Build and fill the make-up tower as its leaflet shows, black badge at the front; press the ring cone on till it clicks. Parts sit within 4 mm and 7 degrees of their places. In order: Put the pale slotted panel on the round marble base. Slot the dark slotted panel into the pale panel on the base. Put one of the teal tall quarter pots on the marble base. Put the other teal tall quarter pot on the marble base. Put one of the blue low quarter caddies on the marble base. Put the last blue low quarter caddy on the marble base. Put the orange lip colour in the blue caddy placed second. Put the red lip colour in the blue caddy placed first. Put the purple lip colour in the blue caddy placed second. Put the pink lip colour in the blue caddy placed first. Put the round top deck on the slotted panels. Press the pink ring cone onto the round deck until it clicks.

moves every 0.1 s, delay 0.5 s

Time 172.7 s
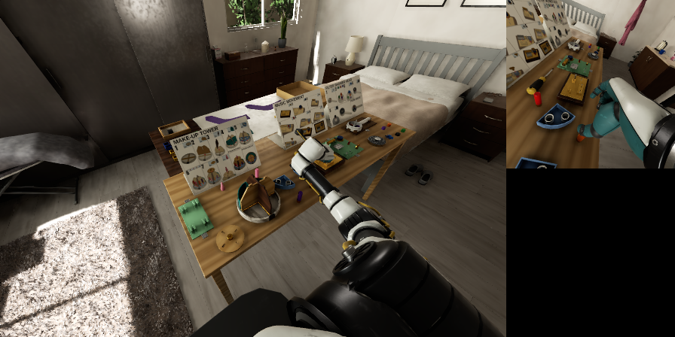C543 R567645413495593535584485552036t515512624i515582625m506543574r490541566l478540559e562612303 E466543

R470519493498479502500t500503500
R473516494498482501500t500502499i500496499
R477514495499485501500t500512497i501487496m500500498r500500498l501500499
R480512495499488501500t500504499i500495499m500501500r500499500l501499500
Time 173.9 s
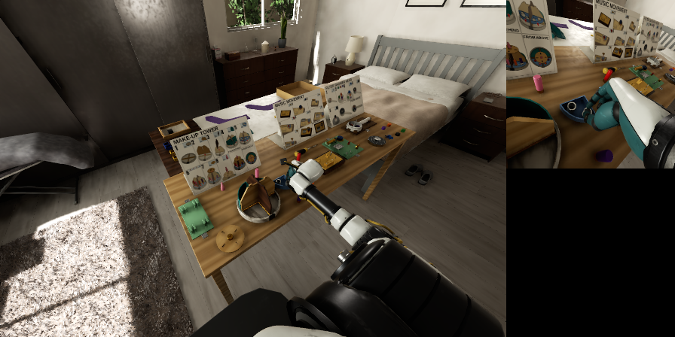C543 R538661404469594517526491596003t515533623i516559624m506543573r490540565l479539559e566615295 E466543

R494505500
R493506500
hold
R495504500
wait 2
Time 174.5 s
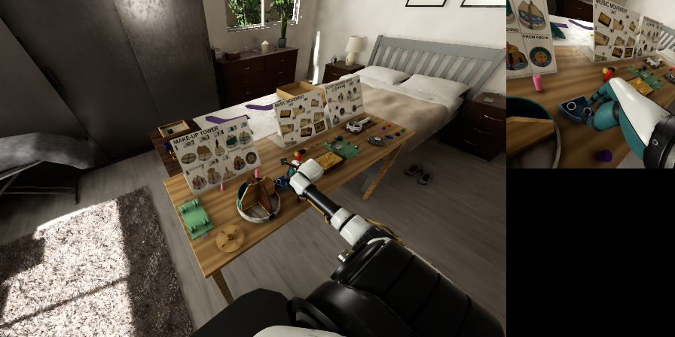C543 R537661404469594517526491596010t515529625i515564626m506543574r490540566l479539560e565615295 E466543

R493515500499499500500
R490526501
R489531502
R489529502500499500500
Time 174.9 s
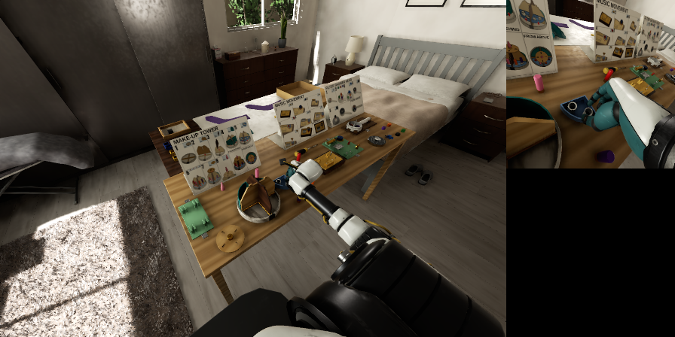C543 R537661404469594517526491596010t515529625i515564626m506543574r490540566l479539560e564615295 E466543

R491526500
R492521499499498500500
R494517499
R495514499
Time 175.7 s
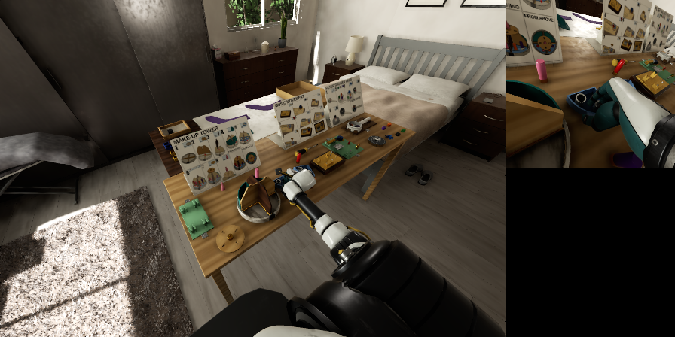C543 R533677406468593515524492597010t515529625i515564626m506543574r490540566l479539560e553622295 E466543

hold
hold
hold
hold
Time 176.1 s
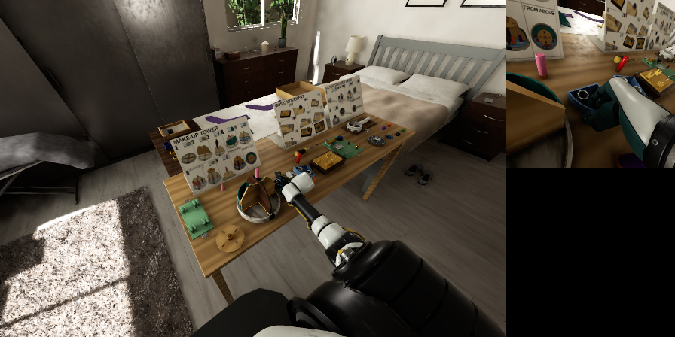C543 R533680406468594515524492597010t515529625i515564626m506543574r490540566l479539560e551623295 E466543

R498501499
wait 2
R496502498
hold
Rt499507500i500495500
hold
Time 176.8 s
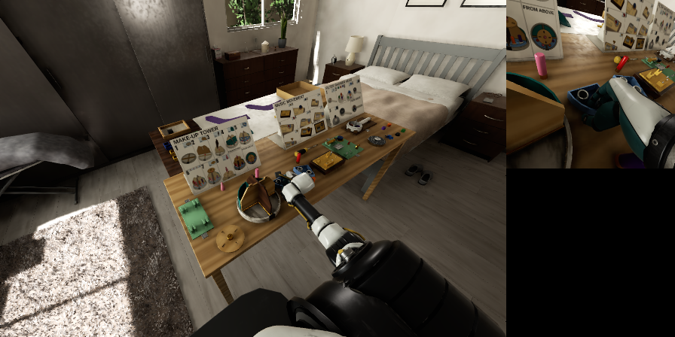C543 R533680406468593515524492597010t515529625i515564626m506543574r490540566l479539560e551623295 E466543

Rt500507500i501494500
Rt501506500i501494500
Rt500506500i500495500
Rt500506500i500494500
Rt500503499
Rt502515494i503486494m500500499r500500499l500500499
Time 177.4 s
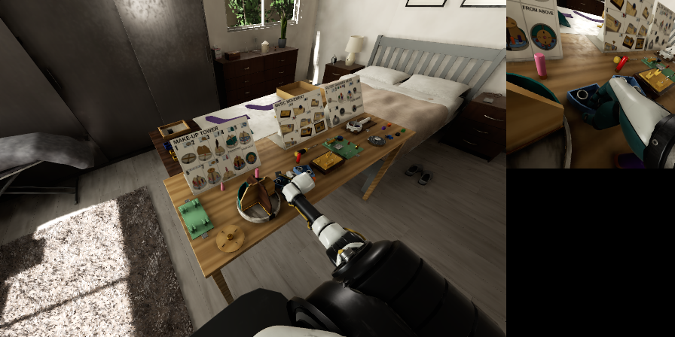C543 R533680406468593515524492597002t515535625i516560626m506543574r490540566l479539560e551623295 E466543

R496502498t503528487i505473486m500500497r500500497l500500497
R496496499t505536480i508466479l501500497
R496490499i506467479m500500497r500500497
R496484499500500499500i507466479m500500497r500500497l501501497
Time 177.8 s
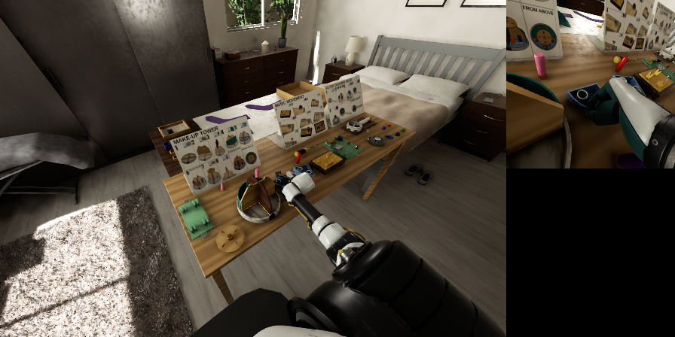C543 R533680406468593515524492597000t515540625i516555627m506543574r490540566l479539560e551623295 E466543

R496484498m500500497
R496490499t506533482m500500497r500500497
R496498499499499500500i507466480m500500497r500501497l500500498
hold
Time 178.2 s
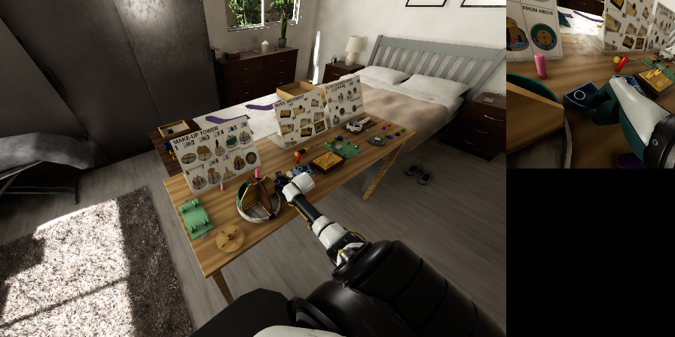C543 R533678406468593516524492597000t514542624i517553625m506543572r490540563l479539557e552622295 E466543

Rt507533482i507466479m500500497r500501497l500500498
hold
hold
R495488499i507466479m500501498r500501499l500501499
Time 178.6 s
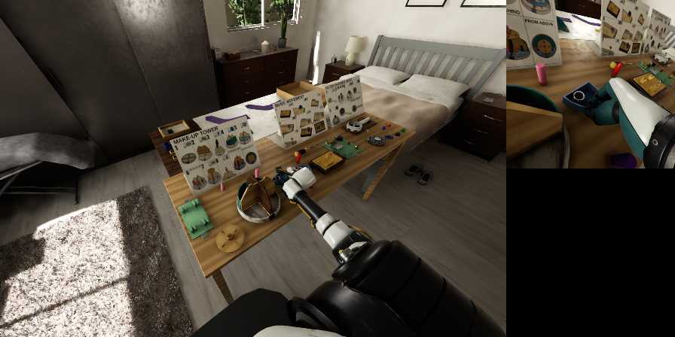C543 R533672406469594516525492597000t514543624i516554625m506544567r490540560l479540554e555621295 E466543

R494473499500500500500
R492458498
R490452497r499501499l500501499
R488446498499500500500
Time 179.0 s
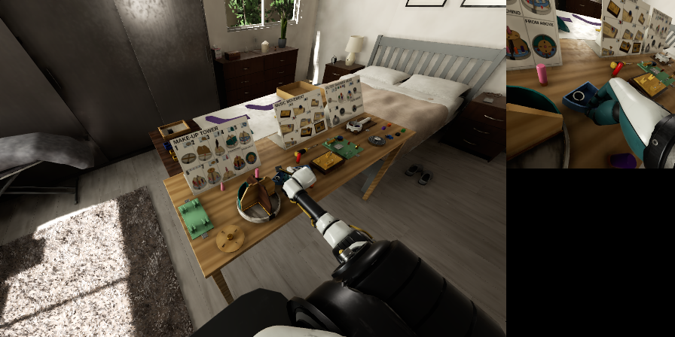C543 R533672406468594516524492597000t514543624i517554626m506544565r490541557l479540552e555621295 E466543

R486446500
R484445501500500500500
R481449500500501500500
R470464495500504500500
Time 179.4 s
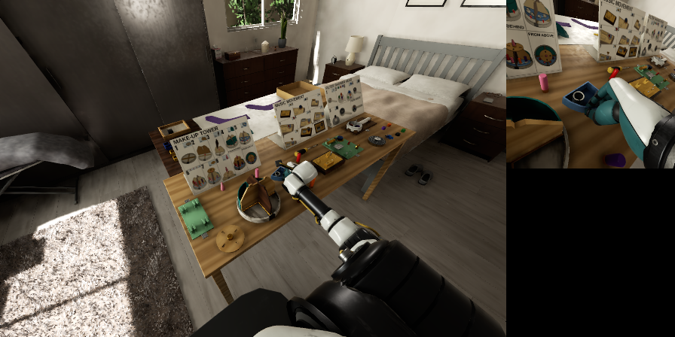C543 R533659405468593517525491596000t514543624i517554625m506545563r490542557l478541551e562616296 E466543

R459483489501506500500
R455499481501507500500t508533482
R460507476501507500500
R470509475501507501500
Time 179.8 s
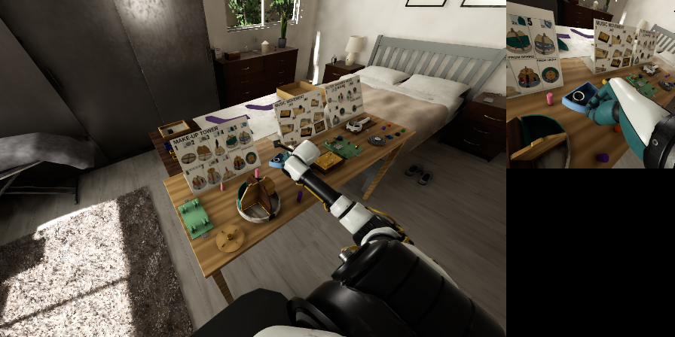C543 R528631404468593518527491596000t514543624i517554625m506545563r489543556l478542551e568607302 E466543

R477509479501506502500
R484509487
hold
hold
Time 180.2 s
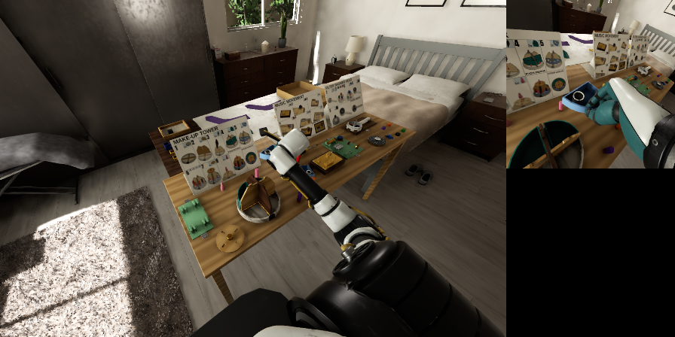C543 R515625397469593521535491593000t514543624i517554625m506545563r489543556l478542551e549620301 E466543

R489508501
hold
hold
hold
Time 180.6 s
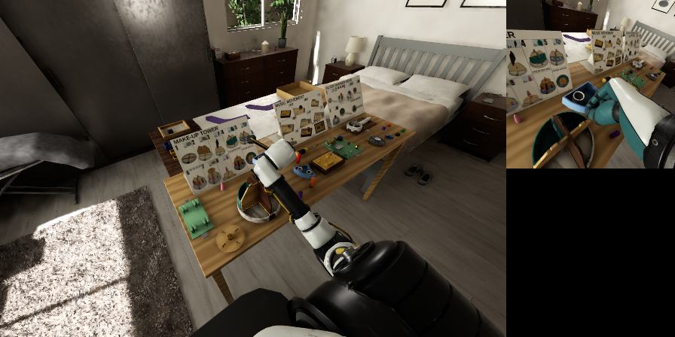C543 R511625390470592524541490591000t514543624i517554625m506545563r489543556l478542551e544625297 E466543

hold
Rt509533482
R490508502
R491508502
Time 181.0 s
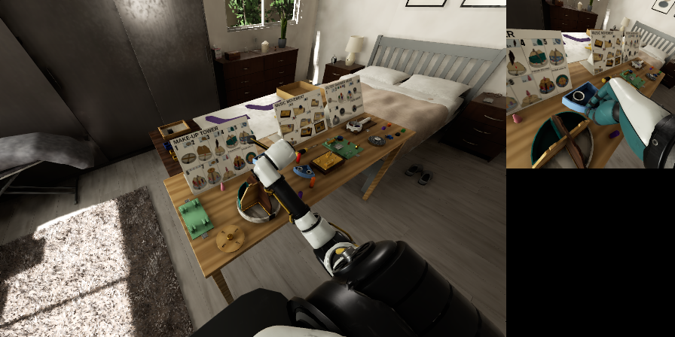C543 R511625390470592524541490591000t514543624i517554625m506545563r489543556l478542551e544625297 E466543

hold
hold
hold
B497503500
B490511499
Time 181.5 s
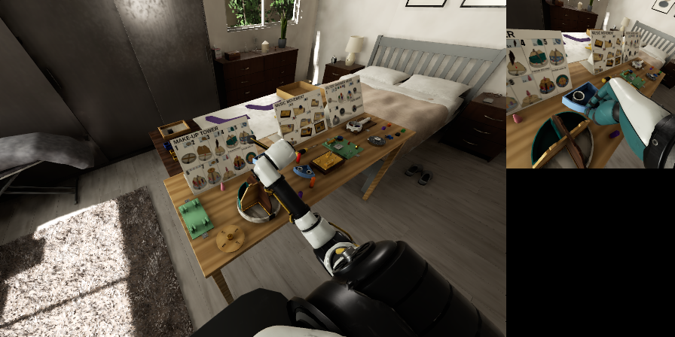C543 R511625390470592524541490591000t515543624i517554625m506545563r489543556l478542551e544625297 E466543

B480521498
B472529497
R488504494501500500500 B468533497
B470532497
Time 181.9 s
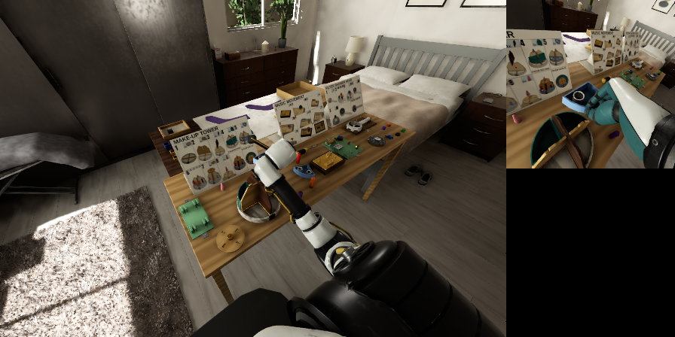C543 R511626390470592524541490591000t515543624i517554625m506545563r489543556l478542551e544624296 E466543

B476525498
B485515499
hold
hold
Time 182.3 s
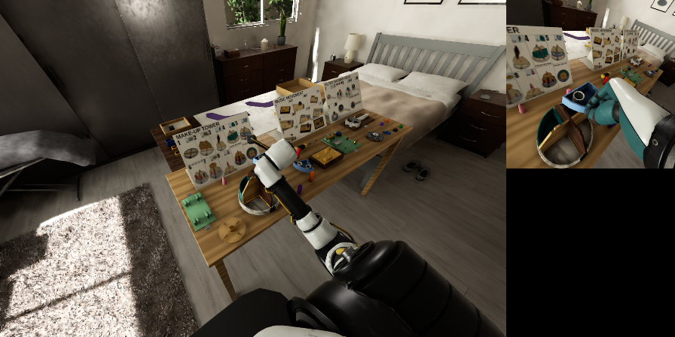C543 R511624389470592525541489590000t515543624i517554625m506545563r489543556l478542551e545625299 E466543

R492510504
hold
hold
hold
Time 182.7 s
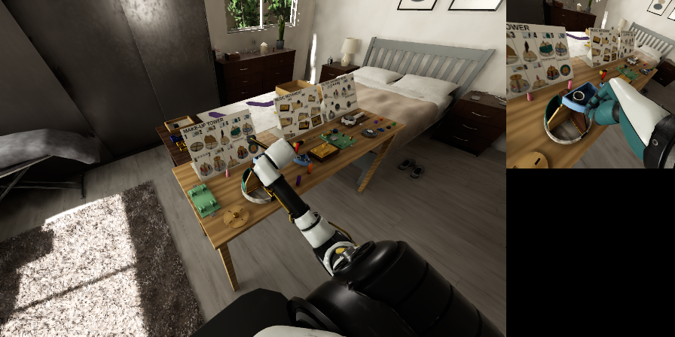C543 R511625393471592524541489591000t515543624i517554625m506545563r489543556l478542551e544625300 E466543

hold
hold
Rt510533482i508466479
hold
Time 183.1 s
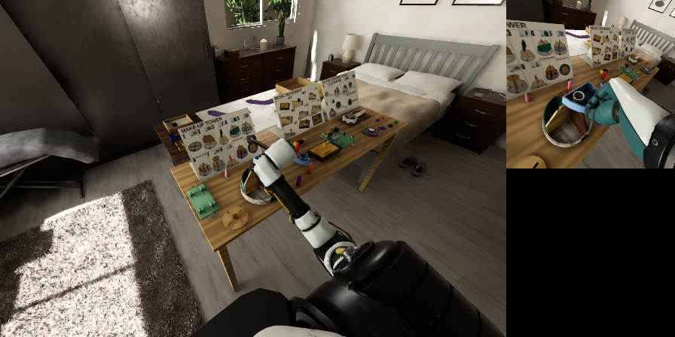C543 R511625390471592524541489591000t515543624i517554625m506545563r489543556l478542551e544625296 E466543

R489508499
R482508488500502502500
R474509476500504502500
R468511463500505502500
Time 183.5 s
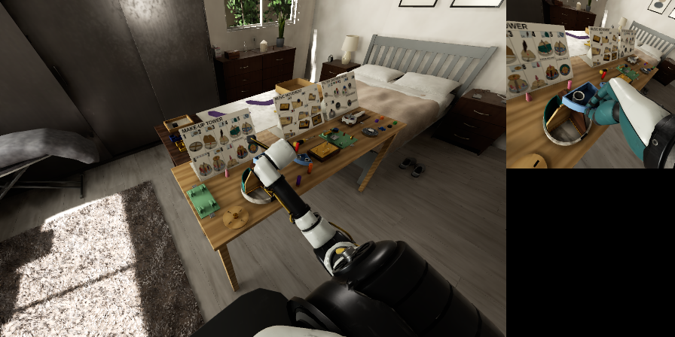C543 R511625391471592524541489591000t515543624i517554625m506545563r489543556l478542551e544625297 E466543

R468515457500506502500
R476532466500505501500
R486550481500503500500
R494560491500502500500
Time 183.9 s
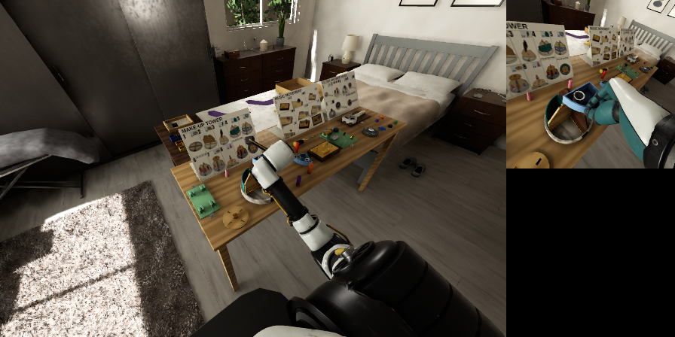C543 R508625386471592525544489589000t515543624i516554625m506545563r489543556l478542551e538628293 E466543

R497560495
R497556503
R496548511
R495539518
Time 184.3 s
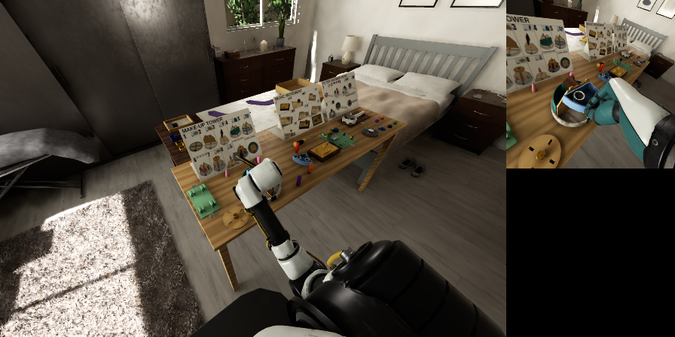C543 R502635374474592528549488586000t515543624i516554625m506545563r489543556l478542551e526636277 E466543

R495532523
R496525522
R497520518
R497512511
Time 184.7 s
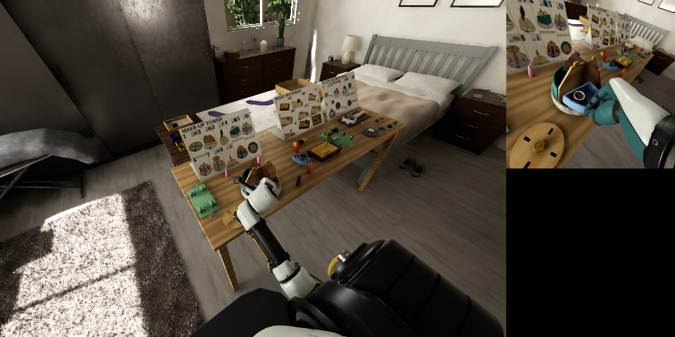C543 R501657374473592528550489586000t515543624i516554625m506545563r489543556l478542551e527637268 E466543

hold
hold
hold
R498503500
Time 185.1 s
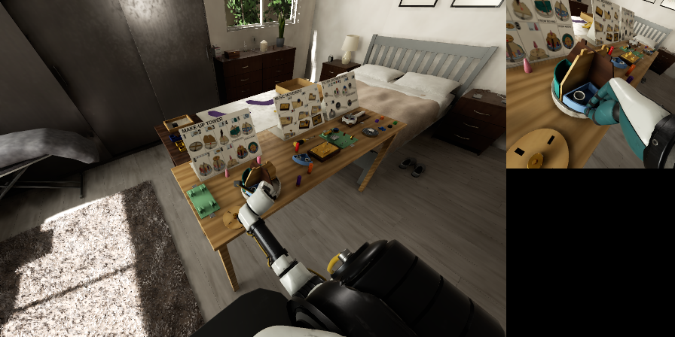C543 R500668382474592528550488586000t515543624i516554625m506545563r489543556l478542551e526636274 E466543

hold
hold
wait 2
R497504500
hold
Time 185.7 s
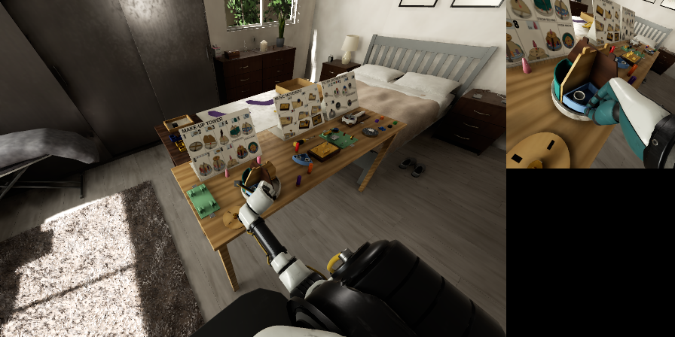C543 R500669383474592528550488586000t515543624i516554625m506545563r489543556l478542551e526636274 E466543

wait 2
R499507503501499499500
R499510505501497498500
R500511505501497498500
R499509504501497499500
R499507502
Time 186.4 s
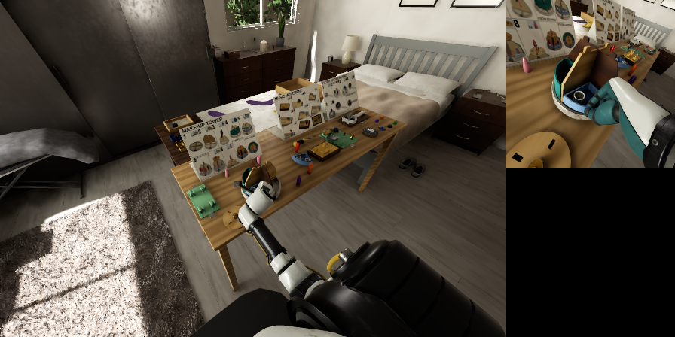C543 R499669383473592528550488586000t515543624i516554625m506545563r489543556l478542551e526636274 E466543

hold
hold
hold
hold
